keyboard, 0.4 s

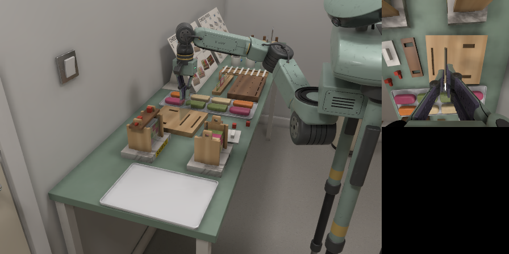R -23 555 1254, 0 100 0, -92 0 38, 4. Base. Camera 694, 0 49 87, 100 0 0

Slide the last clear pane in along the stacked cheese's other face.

> d28 r49 s62 q1 x4
